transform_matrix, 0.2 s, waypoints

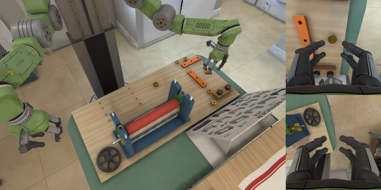R 516 -356 264, 0 0 -100, -20 -98 0, 33, tips 18 -25 147, 18 24 146, -18 24 147, -18 -24 146. L 477 478 63, 0 -1 -100, -1 100 -1, 44, tips 19 30 147, 18 -30 147, -18 -30 147, -18 30 147. Base. Camera 851 -181 800, -48 26 -83, 51 86 -3
right matrix: 0.980 -0.198 0.000 0.516 -0.198 -0.980 0.004 -0.356 -0.001 -0.004 -1.000 0.264; gripper: 0.033; thumb: 0.018 -0.025 0.147; index: 0.018 0.024 0.146; middle: -0.018 0.024 0.147; ring: -0.018 -0.024 0.146
left matrix: -1.000 -0.007 0.003 0.477 -0.007 1.000 -0.005 0.478 -0.003 -0.005 -1.000 0.063; gripper: 0.044; thumb: 0.019 0.030 0.147; index: 0.018 -0.030 0.147; middle: -0.018 -0.030 0.147; ring: -0.018 0.030 0.147
base: 0.000 0.000 0.000

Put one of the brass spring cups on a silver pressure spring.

right matrix: 0.980 -0.198 0.000 0.516 -0.198 -0.980 0.005 -0.356 -0.001 -0.005 -1.000 0.264; gripper: 0.032; thumb: 0.018 -0.024 0.147; index: 0.018 0.024 0.147; middle: -0.018 0.025 0.147; ring: -0.018 -0.024 0.147
left matrix: -1.000 -0.007 0.003 0.478 -0.007 1.000 -0.005 0.477 -0.003 -0.005 -1.000 0.057
